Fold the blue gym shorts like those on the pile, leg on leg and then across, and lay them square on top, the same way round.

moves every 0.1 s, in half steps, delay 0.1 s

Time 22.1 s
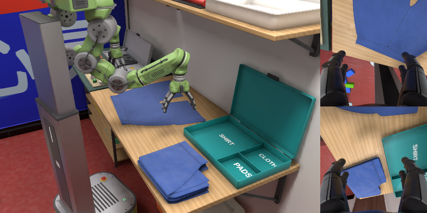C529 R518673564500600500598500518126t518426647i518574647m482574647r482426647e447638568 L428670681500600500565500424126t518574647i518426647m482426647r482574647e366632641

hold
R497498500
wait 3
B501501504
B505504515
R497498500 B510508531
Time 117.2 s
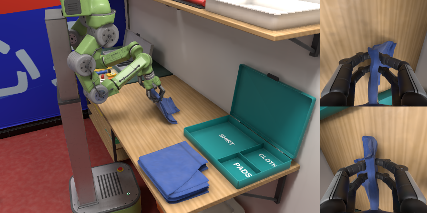C529 R492691623528596509409529470003t518489644i518508642m482509642r482490644e417655572 L477691670528596509591471529003t518510643i518491642m482491643r482509643e387655679

R518452504 L517452506503500497500
R518452504501500496500 L517452506503500495500t500473484
R518454504501500496500 L517454506
R515454506501500494500 L515452506501498496500
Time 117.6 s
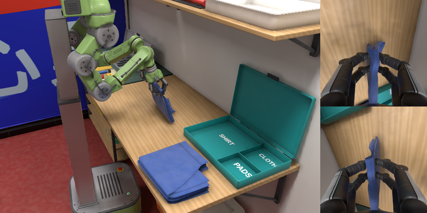C529 R496681624531595510410532471003t518489644i518508642m482509642r482489644e420654575 L481681672531594510590467529003t518510643i518491643m482491643r482509643e392653678

R513454505 L513452505501498496500i500537474
R512454503t500528483 L512454503501500496500r500461472
R510456502500500498500 L512456503
R510458502501500496500 L509458504
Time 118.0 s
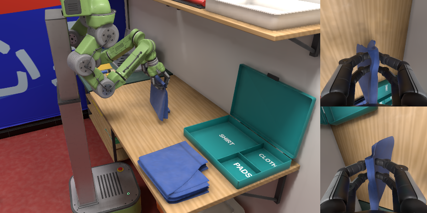C529 R500671625533594511411534471003t518489644i518508642m482509642r482489644e424651579 L484671673533594511589465529003t518510644i518491643m482491643r482509643e396650677

R510458502 L509460504500500498500
R510460502 L507462504
R508464502500500498500 L507462504503500497500
R508466502 L507464504
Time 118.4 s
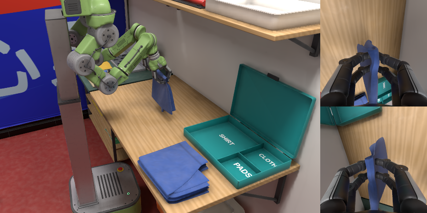C529 R502662626534593511411536471003t518489644i518508642m482509642r482489644e429646582 L487662674535593511589464529003t518510644i518491643m482491643r482509643e401645677

R506466501 L506468501
R504468501500500498500 L504470501
R504472501 L503472503500500498500
R504476501500500498500 L503476503
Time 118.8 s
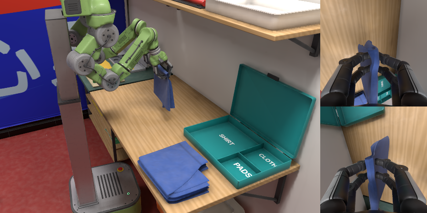C529 R503657627535593512412537472003t518489644i518508642m482509642r482489644e430644583 L488657674535593512588463529003t518510644i518491643m482491643r482509643e403642676

R504480501 L501480502
R500488500 L500486500
R498494500
hold
